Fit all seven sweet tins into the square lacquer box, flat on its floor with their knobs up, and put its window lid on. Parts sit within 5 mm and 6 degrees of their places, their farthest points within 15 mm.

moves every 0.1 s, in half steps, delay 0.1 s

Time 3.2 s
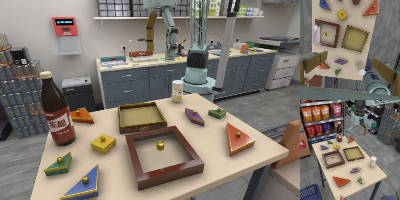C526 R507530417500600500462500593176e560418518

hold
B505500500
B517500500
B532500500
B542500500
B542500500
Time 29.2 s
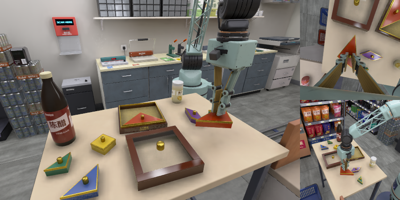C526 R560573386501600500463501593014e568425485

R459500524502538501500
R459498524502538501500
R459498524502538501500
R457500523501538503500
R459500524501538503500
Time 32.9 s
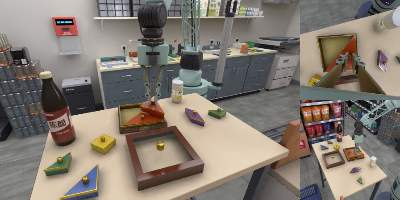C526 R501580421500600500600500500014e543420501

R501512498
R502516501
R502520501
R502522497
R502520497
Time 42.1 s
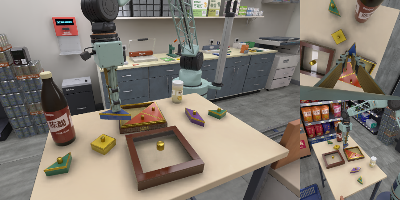C526 R464574395503600499449502586014e521436484

R505498544503462499500
R506498542503462499500
R505500544503464499500
R504500545502464501500
R504500543500462500500
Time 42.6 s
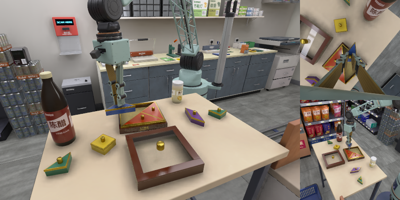C526 R465574407504600501423502563014e523431491

R506500542501462498500
R505504544503464499500
R504504543503464499500
R505504544502464501500
R504508543502464501500
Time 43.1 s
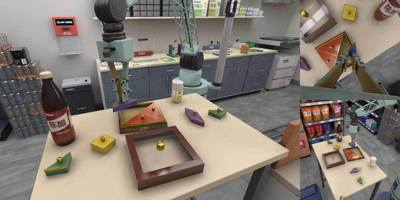C526 R467574419503600502405503532014e526427498

R505510541502466501500
R503512533503470499500
R504516524501478498500
R503520514501488498500
R502518508502494501500
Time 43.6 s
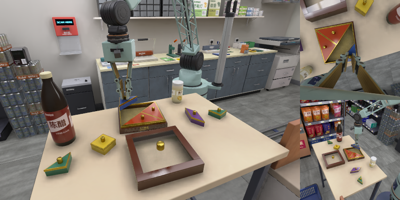C526 R468578428503600502400503506014e526426501

R501512503
R500506500
hold
hold
R501502498
R499506497
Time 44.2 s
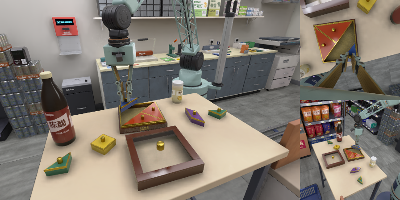C526 R468581428502600503400502504014e526426500

R499510497
R500512500
R500518500
R499522502
R496524502
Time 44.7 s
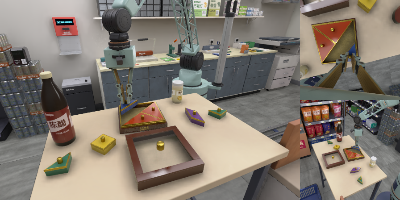C526 R468585428502600503400502504014e524427498

R498520503
R498516503
R499512502
hold
hold
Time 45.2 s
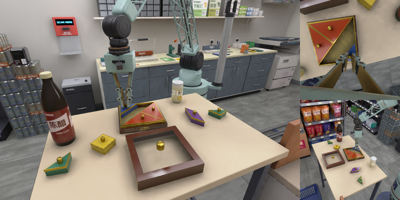C526 R467589429502600503400502504014e523429497

hold
R500500500500498500511
R500498500
hold
hold
R500498500
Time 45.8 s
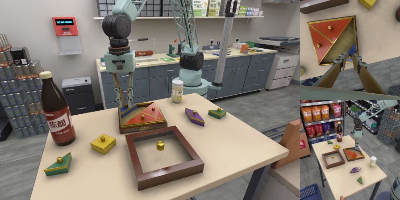C526 R467589429502600503400502503025e523428497

R500490500
R502468501
R506450499498500499517
R518444497
R532454494499500502500
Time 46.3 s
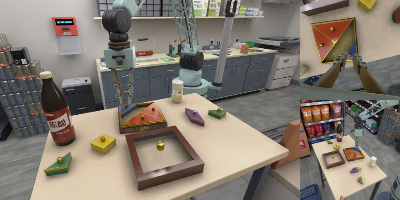C526 R468581429502600502400502503029e527425501

R559474490
R582490486
R596500483
R602500484499498497500
R605500484
